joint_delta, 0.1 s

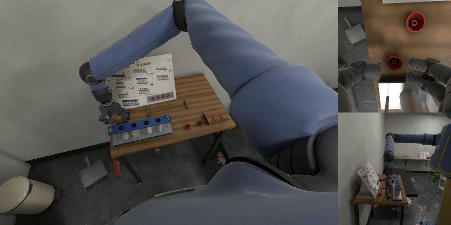R joints 92 11 -115 99 -65 -3 -79, 682 71 44, 1 0 -100, -23 -97 0, 43, tips 0 -34 158, 15 32 160, -15 32 160. Torso joints 827. Head -22 53. Camera 126 -31 784, 55 -23 -81, -38 -92 0

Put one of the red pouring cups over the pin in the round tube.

R498499499500501497501500t500500500i500501499m500501500
